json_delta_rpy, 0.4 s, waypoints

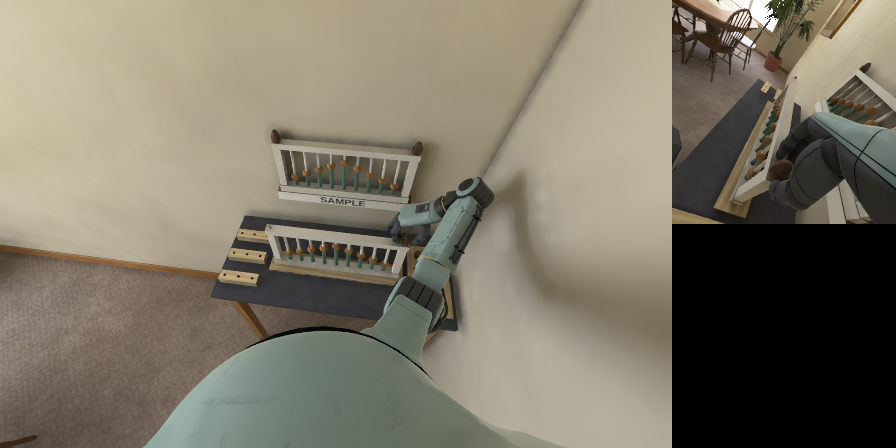R 568 -319 1058, 0 0 -100, 45 89 0, 33, tips 19 30 149, 31 82 150, 8 82 150, -14 49 79. Base. Head -9 53. Camera 103 -12 1803, 60 -10 -79, -16 -99 0

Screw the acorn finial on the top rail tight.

{"arm": {"position": {"x": -0.1, "y": 0.2, "z": 0.0}, "rotation": {"roll": 0.1, "pitch": 0.4, "yaw": -1.4}, "grip": 0.19, "thumb": {"thumb_x": 0.1, "thumb_y": 4.2, "thumb_z": 0.1}, "index": {"index_x": 0.0, "index_y": -5.5, "index_z": 0.0}, "middle": {"middle_x": 0.0, "middle_y": -5.6, "middle_z": 0.0}, "ring": {"ring_x": 0.0, "ring_y": 0.0, "ring_z": -0.3}}, "base": {"forward": -0.1, "left": 0.0, "turn_left": 0.0}, "head": {"pan": 0.1, "tilt": 0.0}}
